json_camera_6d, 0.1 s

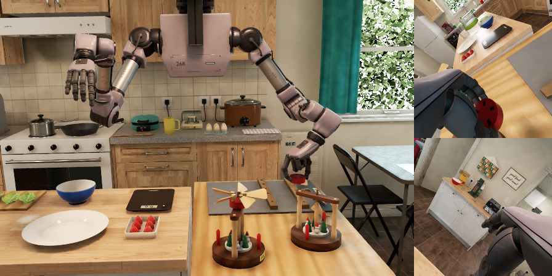R -352 -114 1184, 7 100 -4, 18 -5 -98, 96, tips 15 -12 123, 26 105 124, 5 106 125, -16 106 122, -40 102 103. L 319 137 1404, 2 98 18, 99 -5 16, 47, tips 15 -12 124, 23 -74 125, 5 -73 125, -12 -42 56, -28 -39 51. Base. Camera 1485, -2 -98 -21
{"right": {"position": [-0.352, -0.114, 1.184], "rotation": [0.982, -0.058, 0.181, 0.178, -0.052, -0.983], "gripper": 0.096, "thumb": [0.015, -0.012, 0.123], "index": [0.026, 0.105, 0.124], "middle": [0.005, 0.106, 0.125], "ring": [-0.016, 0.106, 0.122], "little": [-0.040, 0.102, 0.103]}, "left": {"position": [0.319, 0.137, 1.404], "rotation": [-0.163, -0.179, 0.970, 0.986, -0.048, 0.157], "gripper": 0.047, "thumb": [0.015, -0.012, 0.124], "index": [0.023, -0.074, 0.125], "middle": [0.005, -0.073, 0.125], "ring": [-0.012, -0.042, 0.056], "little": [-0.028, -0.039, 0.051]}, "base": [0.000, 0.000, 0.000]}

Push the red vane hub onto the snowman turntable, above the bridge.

{"right": {"position": [-0.352, -0.114, 1.184], "rotation": [0.982, -0.059, 0.181, 0.178, -0.052, -0.983], "gripper": 0.096, "thumb": [0.015, -0.012, 0.123], "index": [0.026, 0.105, 0.124], "middle": [0.005, 0.106, 0.125], "ring": [-0.016, 0.106, 0.122], "little": [-0.040, 0.102, 0.103]}, "left": {"position": [0.334, 0.133, 1.351], "rotation": [-0.240, -0.166, 0.956, 0.971, -0.062, 0.233], "gripper": 0.032, "thumb": [0.016, -0.033, 0.121], "index": [0.022, -0.065, 0.123], "middle": [0.005, -0.062, 0.122], "ring": [-0.012, -0.042, 0.056], "little": [-0.027, -0.039, 0.051]}, "base": [0.000, 0.000, 0.000]}
